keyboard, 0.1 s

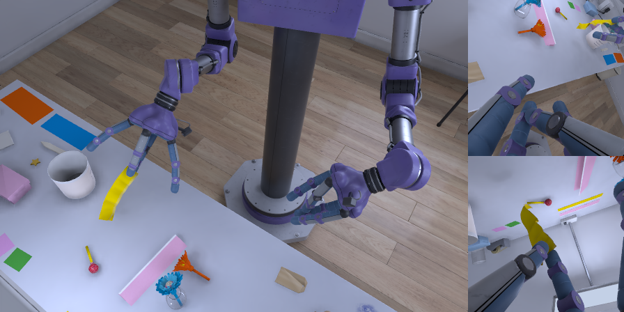R -270 821 596, -46 61 -65, 2 -72 -69, 0, tips 0 -8 183, 121 0 175, 0 10 183, -121 0 175. L 158 856 500, -85 53 -4, -53 -85 -3, 0, tips 0 -27 161, 32 -5 190, -1 -36 190, -32 -3 190. Camera 1770, 0 79 61, 100 1 0

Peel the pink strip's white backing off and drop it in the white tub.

R> a1 s4 k3 e4 l4
